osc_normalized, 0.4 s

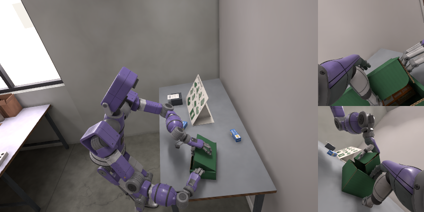R 565 -97 60, 26 67 -70, 23 66 71, 65, tips 15 7 124, 21 87 126, 4 87 125, -12 87 122. L 577 37 127, 23 1 -97, -97 -3 -23, 96, tips 15 10 123, 21 -105 124, 4 -106 125, -12 -107 122. Base. Camera 724 -889 1226, -31 76 -58, 95 25 -17

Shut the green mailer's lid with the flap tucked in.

[0.000, -0.004, 0.032, 0.000, 0.000, 0.000, -0.05, 0.000, 0.000, 0.000, 0.000, 0.000, 0.000, 0.000, 0.000, 0.000, 0.000, 0.000, 0.000, -0.204, -0.002, -0.022, -0.006, -0.078, -0.001, -1.00, 0.000, 0.011, -0.004, 0.000, 0.000, 0.000, 0.000, 0.000, 0.000, 0.003, 0.013, 0.001, 0.000, 0.000, 0.000]
